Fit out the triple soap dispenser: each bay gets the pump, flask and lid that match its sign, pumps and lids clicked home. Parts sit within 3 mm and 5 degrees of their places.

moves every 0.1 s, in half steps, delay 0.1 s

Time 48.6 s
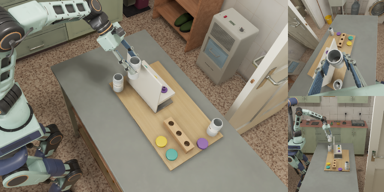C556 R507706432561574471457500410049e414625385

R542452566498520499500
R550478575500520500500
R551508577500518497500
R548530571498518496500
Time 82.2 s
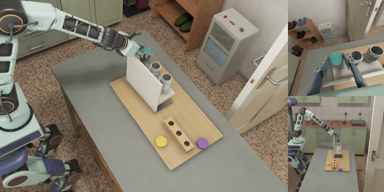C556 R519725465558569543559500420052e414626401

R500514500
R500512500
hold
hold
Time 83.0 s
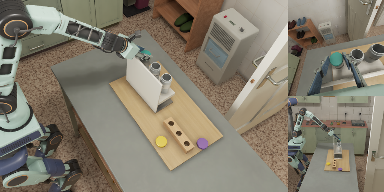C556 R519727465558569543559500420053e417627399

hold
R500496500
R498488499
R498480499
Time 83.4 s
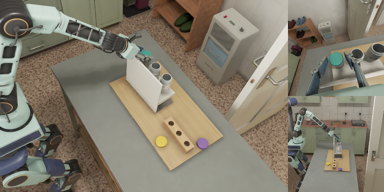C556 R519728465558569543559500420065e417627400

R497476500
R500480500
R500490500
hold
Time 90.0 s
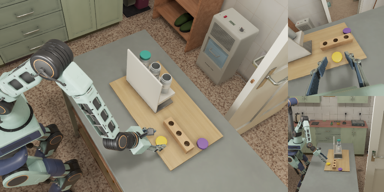C556 R534763372562570535550499414070e445644377

hold
R503506502
R506514505
R514526508
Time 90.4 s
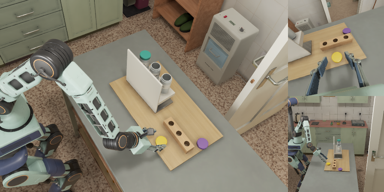C556 R534763372562570535550499413070e445644378

R518536512
R522538515502500501500
R518538512
R515528507
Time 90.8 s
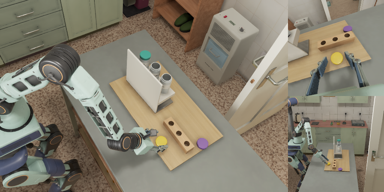C556 R538770374562570536550500414070e451650378

R509516505
R505506504
hold
hold
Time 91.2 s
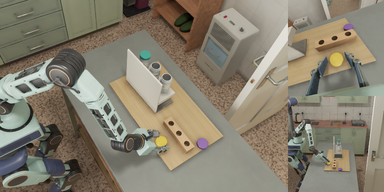C556 R540774376561570536550500413070e454653378

hold
R500500500499500502460
R500500500499500502460
R500500500500500500460
R498500499500500500460
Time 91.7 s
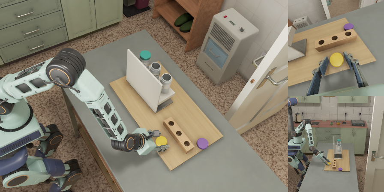C556 R540774376561571535550500413056e454653378

R498500499500500500490
R500500500500500500490
R500494500500500500490
R500484500
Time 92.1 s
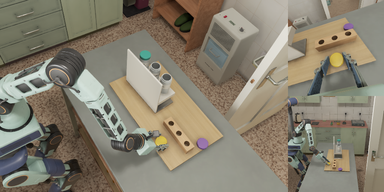C556 R540774376561571535550500413052e453653378

R499462504
R497438513
R495418522
R492404529500498500500
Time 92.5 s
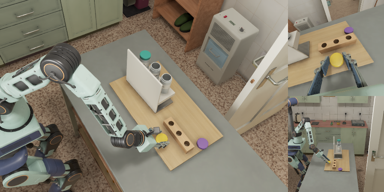C556 R540766377561571535550500413052e449648379

R490398535
R490398538
R489400543500498500500
R491402544
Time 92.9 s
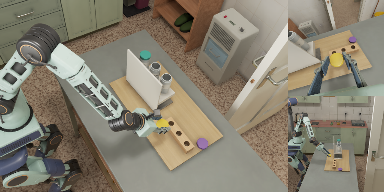C556 R538744384561571535550500414052e435635385

R492402545500498500500
R493402551
R492412558501498498500
R495420570
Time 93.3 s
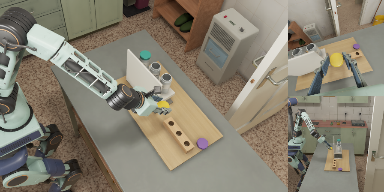C556 R536722394561571536551499414052e420627389

R500438584
R502462597
R502488604502498501500
R501504608
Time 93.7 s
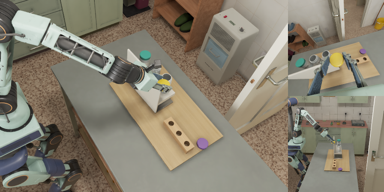C556 R535709412561570536552499414052e412624393

R496522604
R490538602
R483548592
R482550578
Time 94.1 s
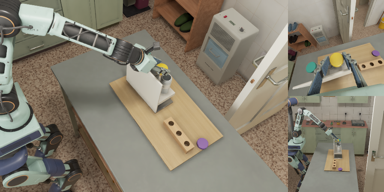C556 R535713435560571537552500415052e414625399

R484538556
R489526533
R493514518500500500500
hold
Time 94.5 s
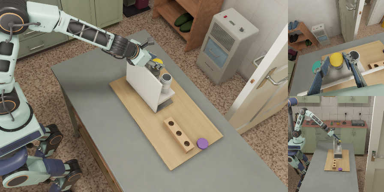C556 R531722448561570537552500415052e416627403

hold
R500500500
hold
R500504500
R498510499
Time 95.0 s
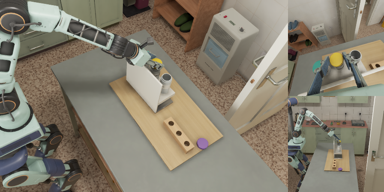C556 R531722449561570537552500415052e416627404

R498516499
R500518500
R500516500
R501514498
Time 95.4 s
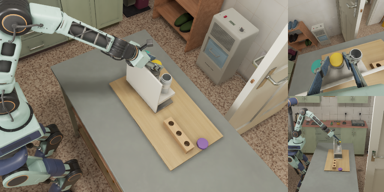C556 R531725449561570537552500415052e418628403

R500510500
hold
hold
R500504500499500502513
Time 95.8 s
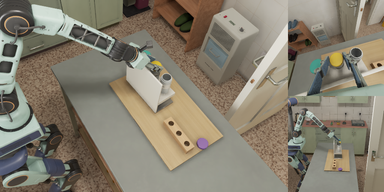C556 R531727449561570537552500415052e419628402

hold
R500504500500500500500
hold
hold
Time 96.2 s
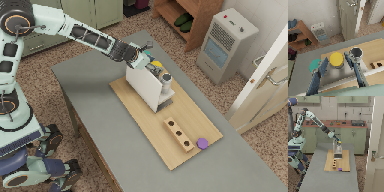C556 R531728449561571537552500415066e419628403

R500490500
R498482499
R497478500
R499480502
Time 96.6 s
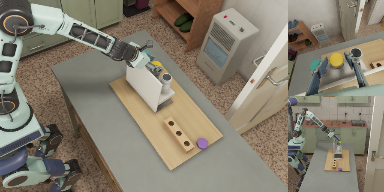C556 R531726449561570537552500415066e418628403

R500488500
hold
hold
hold
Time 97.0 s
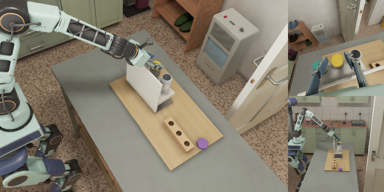C556 R531723449561570537552500415066e416627403

hold
R500500500500500500460
R500500500500500500460
R500500500500500500460
R500500500500500500463
hold
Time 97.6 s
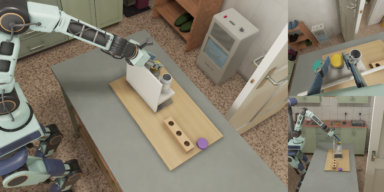C556 R531723449561570537552500415044e416627403

hold
R500502500
R502512501
R503524500499500502500
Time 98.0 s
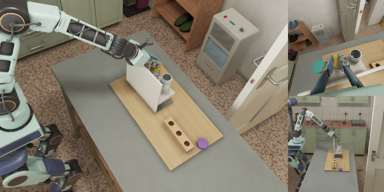C556 R531723449561570537552500415020e416627403

R501528498
R501538498498500506500
R501546498497500508500
R501552498
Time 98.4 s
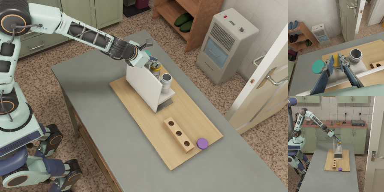C556 R531724449561570537552500415020e418628403

hold
R501554498495500509500
hold
hold
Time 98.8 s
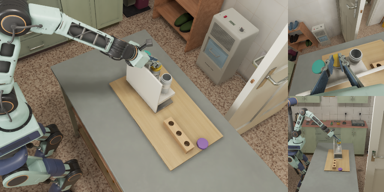C556 R531724449561570538552500415020e418628403

R503558500
R503562500
R503564500
R501564498494500511500
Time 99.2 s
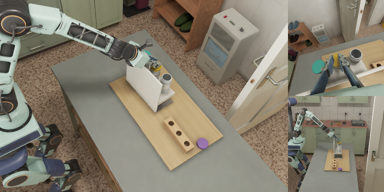C556 R531724449561569538552500415020e419628403

hold
hold
R501542498495500506500
R501522498496500505500
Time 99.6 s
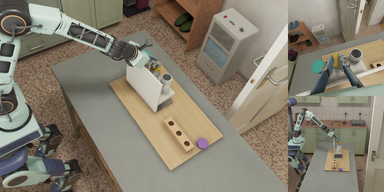C556 R531724449561569538552500415020e419628403

R501506498498500503500
R501490498
R501488498
R500492500500500500500
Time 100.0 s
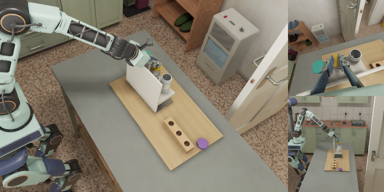C556 R531723449561570537552500415020e416627403

hold
hold
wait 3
R499502502
hold
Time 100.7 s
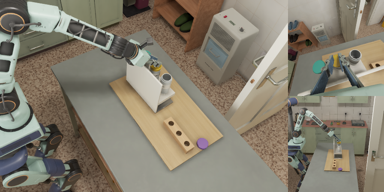C556 R531723449561570537552500415020e416627403

hold
hold
R498492496500500500540
R499482492500502500540
R507478478500502500540
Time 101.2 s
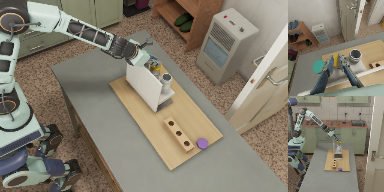C556 R531722449561570537552500415022e415627403

R523480462500504500537
R539488442501506498500
R553496427501508498500
R561504421500508500500
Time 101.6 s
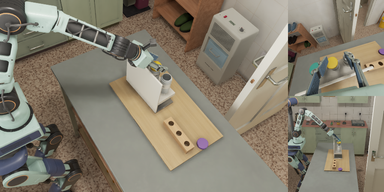C556 R535718441562570535550500413069e416627402

R564508420501508498500
R562516422500508497500
R561522421500510497500
R557532425501510498500
